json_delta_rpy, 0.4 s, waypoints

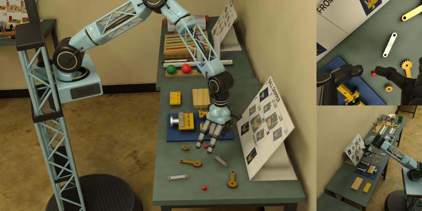R 615 -480 74, -1 -2 -100, -88 -48 2, 26, tips 0 -26 157, 30 122 159, 0 23 160, -30 122 159. Camera -23 -1739 1113, 24 82 -52, 95 -32 -7

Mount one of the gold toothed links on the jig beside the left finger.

{"arm": {"position": {"x": -20.5, "y": -102.7, "z": -10.4}, "rotation": {"roll": 0.4, "pitch": -0.6, "yaw": -29.4}, "thumb": {"thumb_x": 0.0, "thumb_y": -0.2, "thumb_z": -0.2}, "index": {"index_x": 0.0, "index_y": 2.9, "index_z": -2.4}, "middle": {"middle_x": 0.0, "middle_y": 0.8, "middle_z": 0.0}, "ring": {"ring_x": 0.0, "ring_y": 2.6, "ring_z": -1.9}}}
